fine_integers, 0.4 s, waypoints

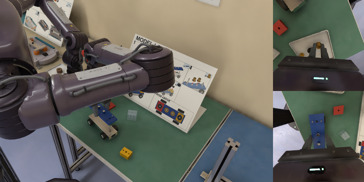R 334 20 109, -1 3 -100, 97 24 0, 43. L 294 213 41, 0 0 -100, -93 36 0, 15. Base. Camera 125 -615 807, 37 65 -67, 88 -47 4
33379,1983,10910,-19178,-24550,-347,4321,29447,21323,4100,-17810,25868,13,1478,0,0,0

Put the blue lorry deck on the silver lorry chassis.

33379,1983,10110,-18996,-24323,-681,3331,29428,21293,4087,-17842,25883,-50,0,28,27,-2
